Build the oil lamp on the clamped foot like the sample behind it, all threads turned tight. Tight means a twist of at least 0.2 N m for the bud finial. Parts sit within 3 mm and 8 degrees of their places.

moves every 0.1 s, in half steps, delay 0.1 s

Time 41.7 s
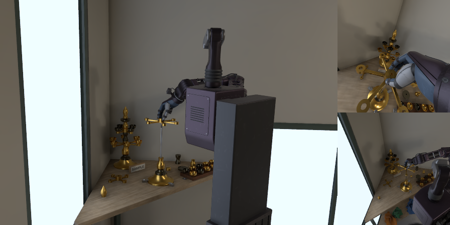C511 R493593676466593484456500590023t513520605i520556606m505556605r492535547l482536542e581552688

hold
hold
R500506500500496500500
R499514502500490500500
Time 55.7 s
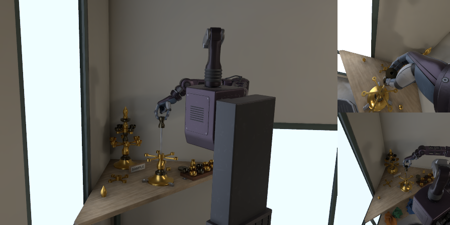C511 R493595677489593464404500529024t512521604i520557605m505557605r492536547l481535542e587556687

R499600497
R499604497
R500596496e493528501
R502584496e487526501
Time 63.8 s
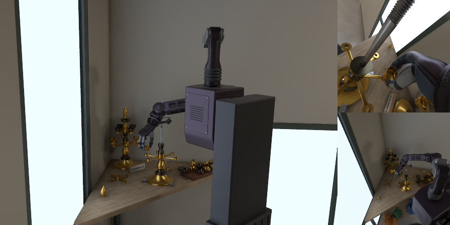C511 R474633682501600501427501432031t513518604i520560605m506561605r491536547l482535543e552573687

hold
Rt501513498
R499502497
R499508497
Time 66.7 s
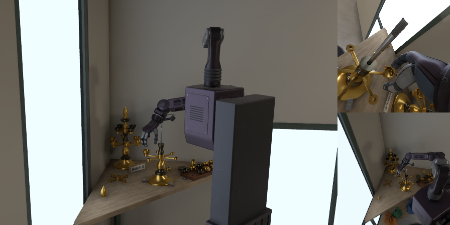C511 R483628688500600501421501438049t512508605i520570605m506570605r491534554l482532549e564569689

R603508555500524500500e597496495
R605514550500526500500
R605524544500528500500
R603538534500532500500
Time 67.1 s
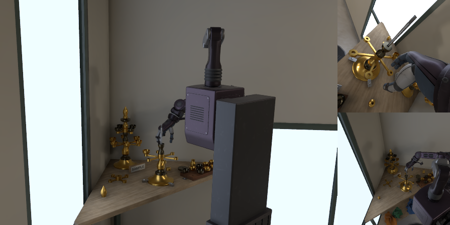C511 R506631699500600500411500455049t512508605i520570605m506570605r491534555l482533550e583569687

R600550524500538500500
R595562511500540500500
R585570503500542500500
R577570497500540500500
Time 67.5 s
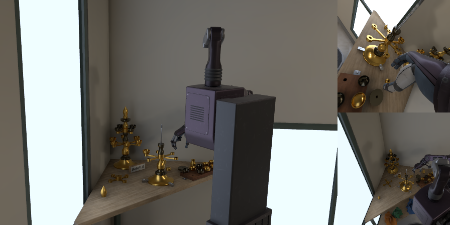C511 R522640703500600500403500476049t512508605i520570605m506570605r491534555l482533550e599570681

R571568495500538500500
R559562494500532500500
R541554495500522500500
R523538497501512498500
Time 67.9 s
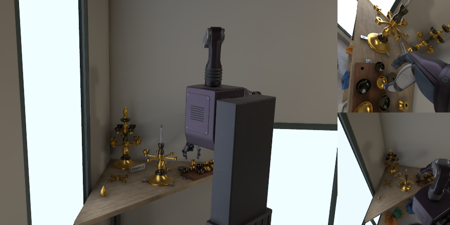C511 R536655702499600500400499501049t512508605i520570605m506570605r491534555l482533550e605572677

R508520497501506498500
hold
hold
hold
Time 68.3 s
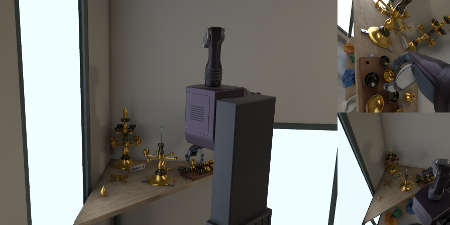C511 R537657702500600500400500504049t512508605i520570605m506570605r491534555l482533550e605572677

hold
hold
R496496498
hold
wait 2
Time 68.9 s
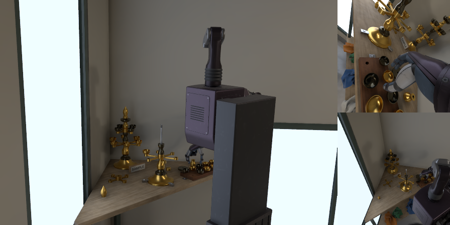C511 R537657702500600500400500504049t512508605i520570605m506570605r491534555l482533550e605572677

R489520506
R482540512e466526514
R482548512e464528513
R491536507t500506500i500494500m500494500
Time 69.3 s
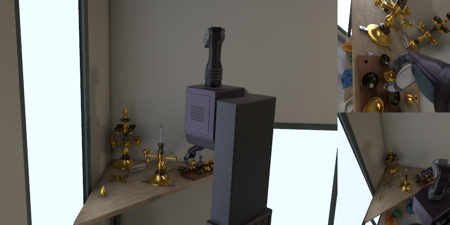C511 R535663704500600500400500504049t512508605i520570605m506570605r491534555l482533550e601576679

R496522500502498501500t500512500i500488500m500488500
Ri500488500m500488500
R499500497t500510500i500495500m500495500
Rt501502499i499500500m500499499
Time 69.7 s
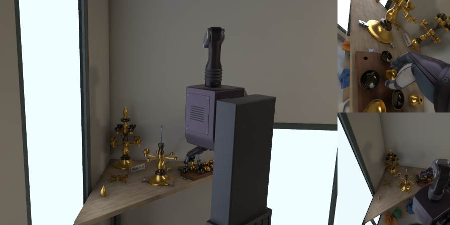C511 R535666705500600501400500503032t512516605i520560606m506561606r491534555l482533550e599578679

Rt501510498i499497499m499496498r500500499l501500499
Rt502516496i499492498m499492497r500500497l501500498
Rt501518496i499491498m500491497
Rt501518496i499490498m500490498l501500498
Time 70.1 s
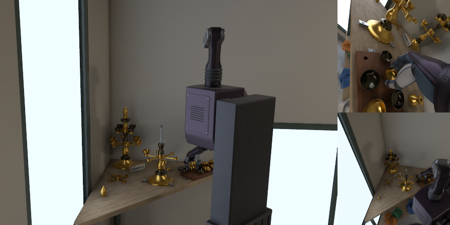C511 R535666705500600501400500503031t513517604i520560605m505560605r491534553l482533548e599578679

Rr500500498l501500498
R499484497r500500498
R499460497m500491497r500500498l500500498
R499430497
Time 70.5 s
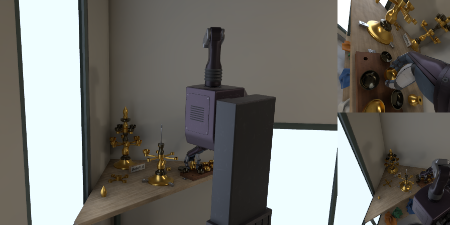C511 R535661705500600501400500503030t513517605i520560605m505560605r492534551l482533546e600576679

R498406495r500500498l500500498
R489400480500498500500
R477408456498494499500
R463424433498488499500r500501498l500501499
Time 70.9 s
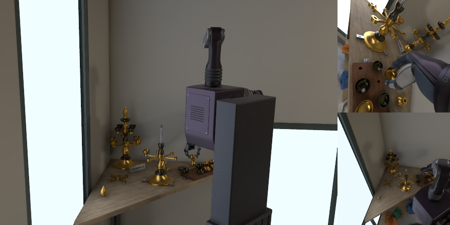C511 R533645701500600501400500501030t513517605i520560605m505560605r492534549l482533544e607568677

R452444417500486500500
R444458410500484500500
R439466408500484500500
R435468411498484499500e465496522
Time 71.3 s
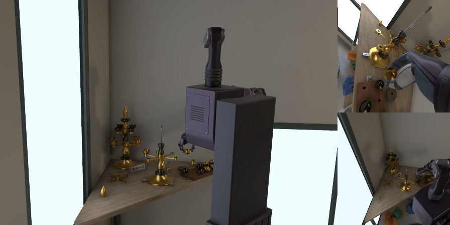C511 R523636685500600501400500491030t513517605i520560605m505560605r492535548l482534544e606566678

R436474419498486499500e455502525
R444482436500484500500e451504523
R459494453500484500500
R475500472500486500500
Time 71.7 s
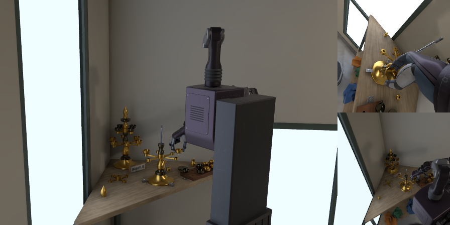C511 R512632672500600501402500481030t513517605i520560605m505560605r492535548l482534544e597567683

R489502485
hold
R499500497499500502500
hold
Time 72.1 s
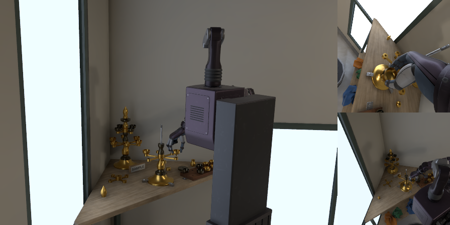C511 R511632670500600501403500477030t513517605i520560605m505560605r492535548l482534544e595567683

hold
Rt500518495r500501499l500501499
hold
R501500498
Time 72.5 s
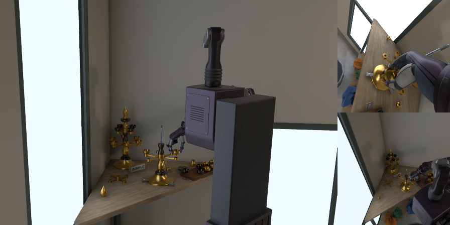C511 R511632670499600500403499477030t511517604i520559605m505560605r492536547l482535543e595567683

hold
hold
hold
R499506497
R500512496
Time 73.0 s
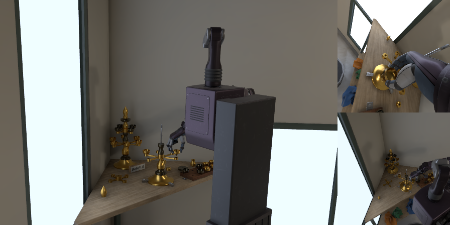C511 R511633670499600500403499477030t511517604i520559605m505560605r492536547l482535543e596567683

R500516496
R500514496
hold
Rt503518496
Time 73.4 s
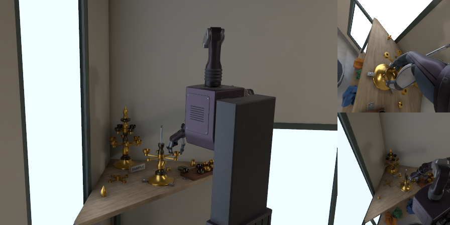C511 R511635670499600500403499477030t511517604i520559605m505560605r492536547l482535543e595569683

hold
hold
R498490499
R499482497
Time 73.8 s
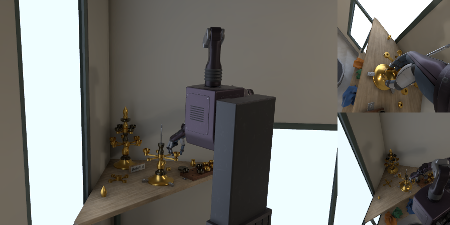C511 R511634670499600500403499477030t512517604i520559605m505560605r492536547l482535543e595568683

R499484497
hold
hold
hold
R496504498
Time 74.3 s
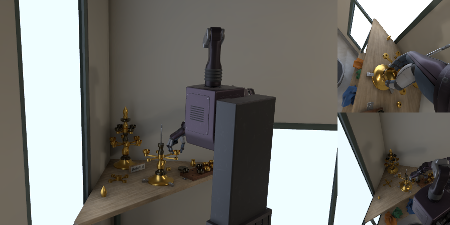C511 R511633670499600500403499477030t512517604i520559605m505560605r492536547l482535543e596568683

R494508500
R494512500
R496512498
hold
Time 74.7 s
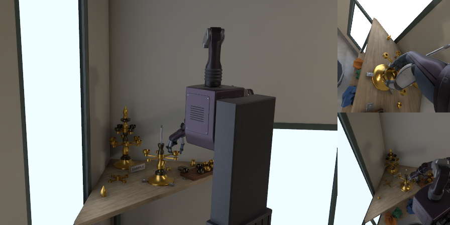C511 R510635670499600500403500477030t512517604i520559605m505560605r492536547l482535543e594569683

hold
hold
R500504500
R499508502t501514498i499493499m500493498
R499508502t500505499i500498499m500498499
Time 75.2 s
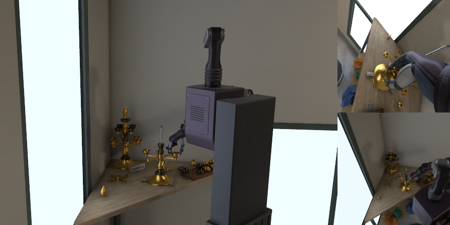C511 R510636671499600500403499477031t512516605i520560605m505560605r492536547l482535543e594569683

Rt500499500i500501500m500501500
Rt500497500i500503500m500503500
R499500497t500495500i500505500m500505500
Rt500491500i500510500m500510500r500500503l500499503
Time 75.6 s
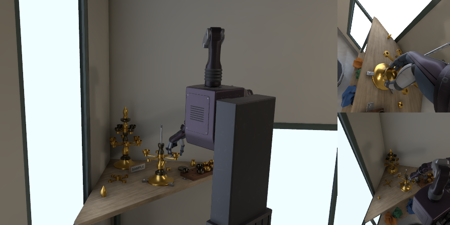C511 R510637671499600500403499477037t512513605i520563605m505563605r492536547l482535543e594569683

Rt500494500i500508500m500508500r500499503
Rt500497500m500504500r500498506l501498505
Ri499501500r500500503l500500503
R499484497t500501500r500500503l500500502
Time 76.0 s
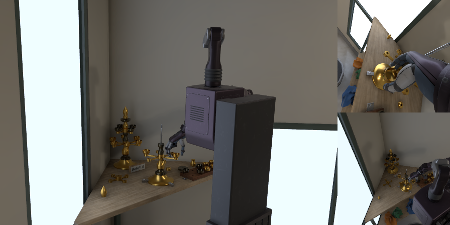C511 R510636671499600500403500477050t512508605i520570605m505570605r492534552l482534548e594569683

R499458497501502498500r500500502l500500501
R509450504501504498500r500499503l500500501
R526464515500508500500r500500502l500500501
R551494530500508500500r500500501
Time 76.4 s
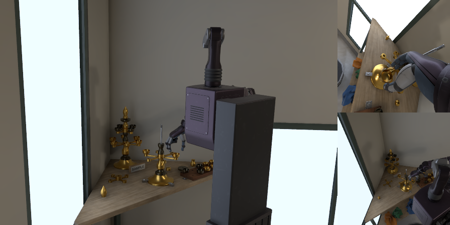C511 R512629672500600501402500480049t512508605i520570605m505570605r492534555l482534549e598566682

R573516543500508500500l501499501
R587530551500506500500l501499501
R591536553500506500500
R590540554500508500500
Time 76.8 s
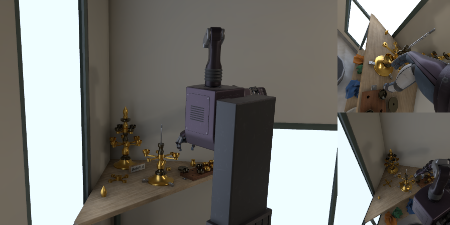C511 R531635683500600500401500485049t512509605i520570605m505570605r492534555l482533550e611565675

R587542556500510500500
R582546558501514498500
R580550559501516498500
R574554557501518498500
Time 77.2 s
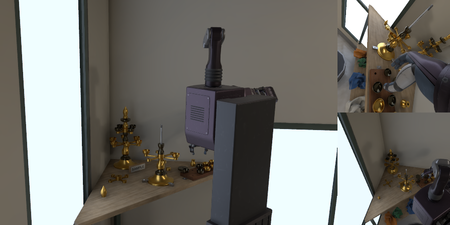C511 R547644695500600500400500495049t512509605i519570605m505570605r492534555l482533550e617564670

R567556552500516500500
R551556538501514498500
R529554523503508499500
R511540509
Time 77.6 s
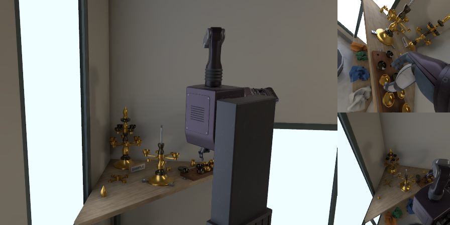C511 R556654702500600500400500503049t512509605i519570605m505570605r492534555l482533550e616566671

R502522501
hold
hold
hold
R499498497500502500500
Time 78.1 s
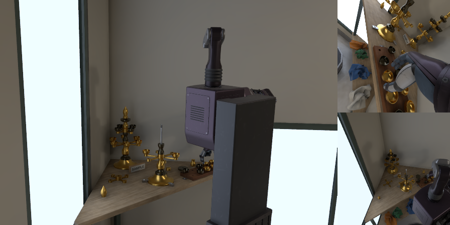C511 R556657702500600501400500503049t512509605i519570605m505570605r492534555l482533550e615567672

R498502499
R490520504
R483538510e467522523
R483544510
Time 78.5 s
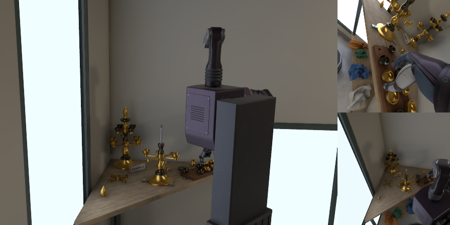C511 R555662703500600500400500504049t512509605i519570605m505570605r492534555l482533550e612569674

R491536507t501506500i500494500m500494500
R496522500500500500500t501512500i500488500m500488500
Rt500512500i500488500m500488500
R499500497t500501500i500498500m500499500
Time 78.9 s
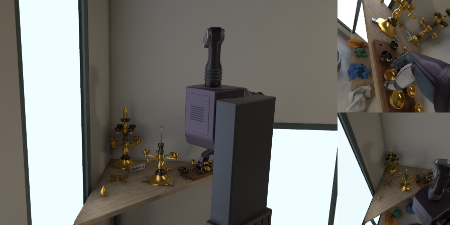C511 R554666704500600500400500504033t513516605i520561606m505561606r492534555l482533550e609572675

Rt500505499i500499500m500499499
Rt501513497i500496499m500495498r500500498l500500498
Rt502518496i499492498m500492497
Rt501516496m500492497r500500497l501500498
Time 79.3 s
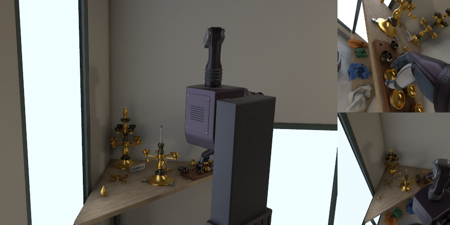C511 R554666704500600500400500504031t513518604i520561605m505561605r492534554l482533548e609572675

Rt501517496i499490498m500489497l501500498
Rr500500498
Rr500500498l500500498
Rm500491497r500500498l500500498
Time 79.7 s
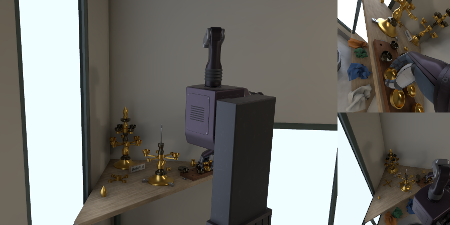C511 R554666704500600500400500504030t513518604i520560605m505560605r492534551l483533546e609572675

hold
R496498498r500500498l500501498
hold
hold
Rt502518495r499501499l500501499
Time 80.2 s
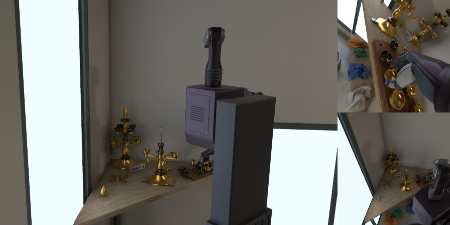C511 R554666704500600500400500504030t513518604i520560605m505560605r492534549l482534544e608572675

hold
R499482497
R499454497
R480434496r500501499l500501500
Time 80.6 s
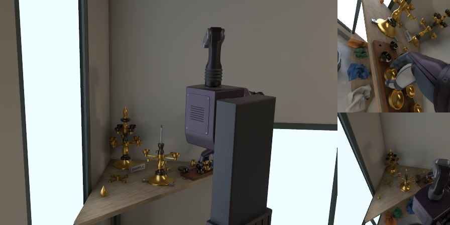C511 R554662704500600500400500504030t513518604i520561605m505560605r491535548l482535543e610570675

R447430493
R416434489
R399438488
R394438489
